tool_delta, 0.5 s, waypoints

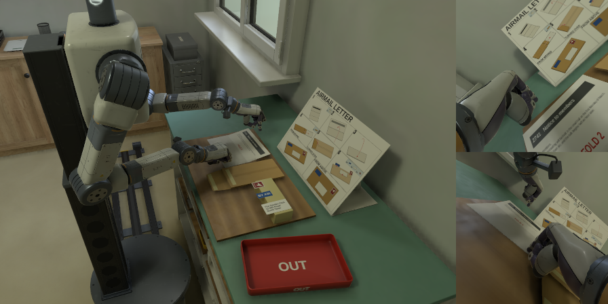R -2 831 1056, 36 89 26, 74 -45 51, 0, tips 21 44 80, 17 52 126, 6 44 75, -10 40 66, -22 39 60. L 152 785 1235, 42 91 2, -90 42 -4, 0, tips 21 -44 80, 18 -45 124, 6 -43 75, -10 -40 66, -22 -39 59. Base. Camera 854, 1 60 80, 100 -2 0

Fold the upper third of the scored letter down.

R497491511503499500500t500500500i503482492m500500500r500500500l500500500 L498509520500500500500t501499500i499498501m500500500r500500500l500500500 B500500500
